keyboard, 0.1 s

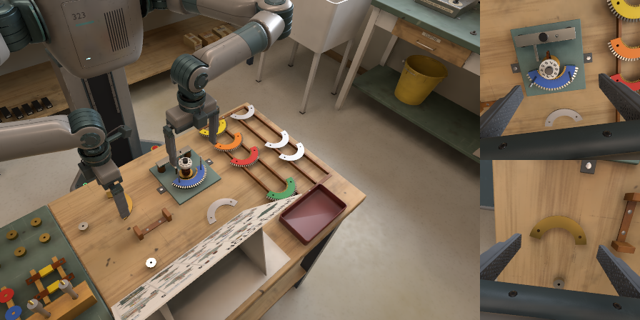R -288 767 502, 0 100 0, 65 0 -76, 128. L -75 694 626, 0 100 0, 74 0 67, 128. Base. Camera 821, 7 76 65, 100 -9 0

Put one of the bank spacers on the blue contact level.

L> d21 r7 w13 q1
